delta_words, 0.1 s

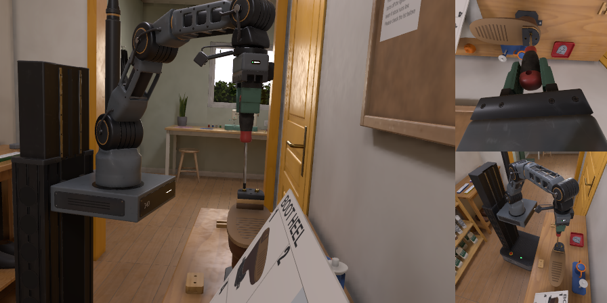R 43 15 770, 1 100 -2, -18 2 98, 31. Base. Camera 390, 1 14 99, 100 -5 0

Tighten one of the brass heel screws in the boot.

R right 1 down 3 away 1 cw 26 close 10 B500500500
